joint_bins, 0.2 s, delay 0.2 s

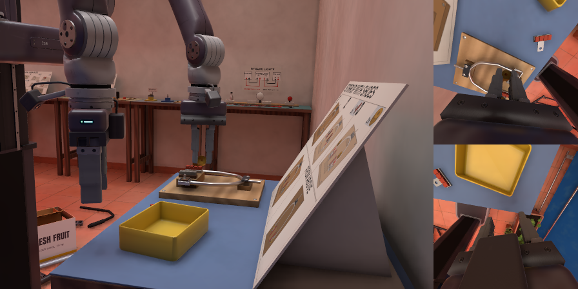R joints 17 40 46 78 1 15 -46, 418 -298 94, 1 0 -100, 48 -88 0, 56. L joints -26 60 24 64 1 32 137, 485 -16 94, -1 0 -100, -93 -37 1, 18. Torso joints 897. Base. Camera 764 -759 267, -31 93 -18, 95 32 3

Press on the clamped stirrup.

128 128 128 128 128 128 128 152 137 131 129 127 139 123 107 0 128 128 128 128
